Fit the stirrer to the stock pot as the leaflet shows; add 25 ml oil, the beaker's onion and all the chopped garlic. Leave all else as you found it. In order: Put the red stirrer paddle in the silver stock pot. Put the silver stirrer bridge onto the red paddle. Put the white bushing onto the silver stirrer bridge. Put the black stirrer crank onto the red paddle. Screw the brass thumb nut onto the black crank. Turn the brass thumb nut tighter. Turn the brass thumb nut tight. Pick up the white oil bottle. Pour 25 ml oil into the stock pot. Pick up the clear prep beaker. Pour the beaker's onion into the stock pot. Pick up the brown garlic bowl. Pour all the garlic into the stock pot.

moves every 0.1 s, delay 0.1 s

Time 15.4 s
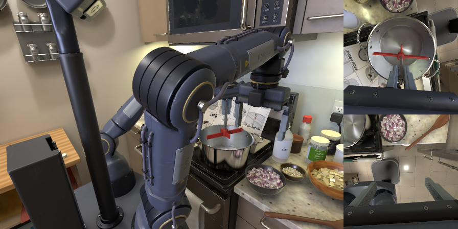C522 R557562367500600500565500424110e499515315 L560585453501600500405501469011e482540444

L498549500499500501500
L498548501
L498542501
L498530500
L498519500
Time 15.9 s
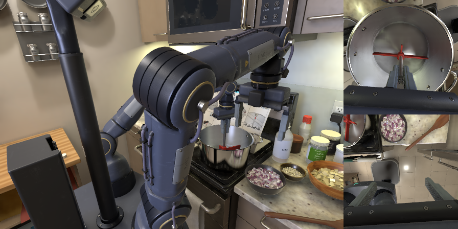C522 R557563367500600500565500424110e499515315 L559610453500600499405500469011e481542449

L498510500
L498503500
hold
hold
L499501500500500500540
hold
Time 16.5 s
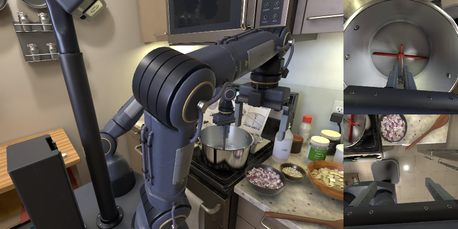C522 R557562367500600500565500424110e499515315 L559616453500600500405500469011e482543450

hold
hold
hold
hold
L498497500
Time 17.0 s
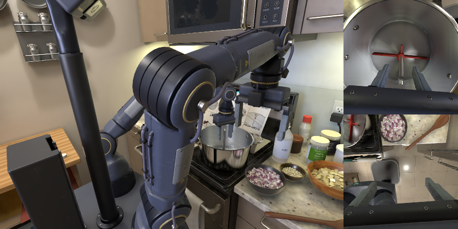C522 R557562367500600500565500424110e499515315 L559616453500600500405500469051e482543450

L498487500
L499475500
L499463500
L496458502
L482469512500498500500
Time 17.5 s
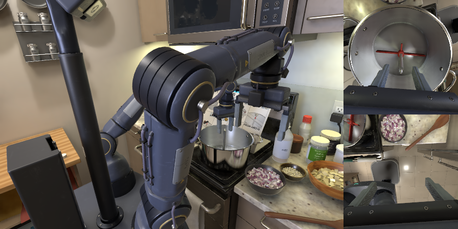C522 R557562367500600500565500424110e499515315 L559605453500600500405500469051e481541449

L467486523500495500500
L458502531500494500500
L455511533500493500500
L456515532500493500500
L456515531500493500500
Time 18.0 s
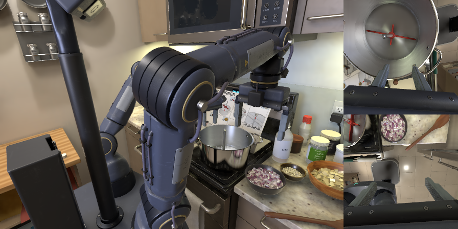C522 R556562367500600500565500424110e499515315 L540602466500600500408500460051e465532455

L456517531500494501500
L457519531500494501500
L458522530500494500500
L459525529500494500500
L460526528500494500500
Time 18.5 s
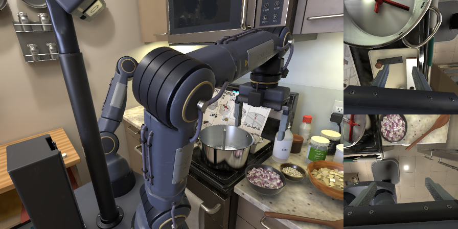C522 R556562367500600500565500424110e499515315 L517613482500600500414500450051e448526460

L459528529500494501500
L460527529500494500500
L462526528500494500500
L466523524500495500500
L473518519500496500500
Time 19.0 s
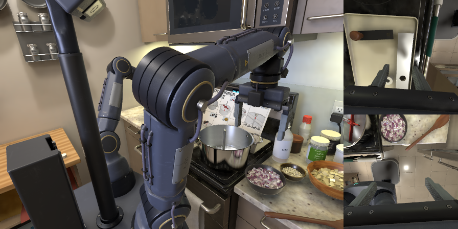C522 R556562367500600500565500424110e499515315 L496628496500600500420500440051e438527465

L485509510
hold
hold
hold
hold
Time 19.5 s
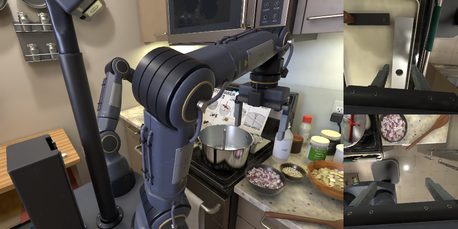C522 R556562367500600500565500424110e499515315 L491631499500600499421500438051e436527467

hold
L500500499
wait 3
L500512500501500500500
L500525500
L500525499
